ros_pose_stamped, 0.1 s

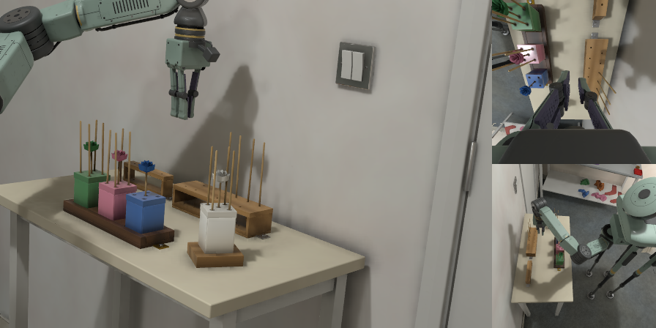R 710 -19 243, -1 0 -100, 100 2 -1, 15. Base. Camera -317 -1263 520, 68 69 -23, 72 -68 8
pose: {position: {x: 0.7098, y: -0.0187, z: 0.2429}, orientation: {x: -0.701, y: -0.713, z: 0.001, w: 0.003}}
gripper: {position: 0.0150}
base: {forward: 0.0000, left: 0.0000, turn_left: 0.000}

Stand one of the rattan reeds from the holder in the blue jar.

pose: {position: {x: 0.7571, y: -0.0358, z: 0.2349}, orientation: {x: -0.702, y: -0.713, z: -0.003, w: -0.001}}
base: {forward: -0.0002, left: 0.0001, turn_left: 0.000}
